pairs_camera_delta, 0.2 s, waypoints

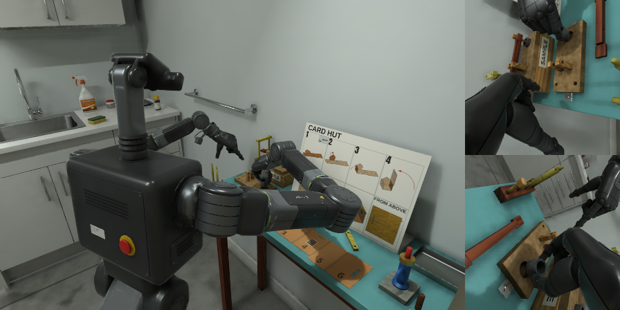R 129 104 1151, 23 70 68, -78 -28 55, 13, tips 15 28 124, 15 67 125, 7 45 63, -10 42 56, -22 42 51. L -12 10 1267, 12 72 69, -97 -6 24, 72, tips 15 12 123, 15 -106 124, 6 -43 74, -10 -40 66, -21 -39 59. Base. Camera 623, -5 -91 -41

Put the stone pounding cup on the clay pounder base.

R: position x=+2 y=+5 z=+1 grip=-13 thumb thumb_x=+1 thumb_y=+9 thumb_z=-2 index index_x=+1 index_y=-9 index_z=-2 middle middle_x=+0 middle_y=+0 middle_z=+0 ring ring_x=+0 ring_y=+0 ring_z=+0 little little_x=+0 little_y=+0 little_z=+0 | L: position x=+0 y=+0 z=+0 thumb thumb_x=+0 thumb_y=+0 thumb_z=+0 index index_x=+0 index_y=+0 index_z=+0 middle middle_x=+0 middle_y=+0 middle_z=+0 ring ring_x=+0 ring_y=+0 ring_z=+0 little little_x=+1 little_y=+0 little_z=+0 | base forward=+0 left=+0 turn_left=+0.0
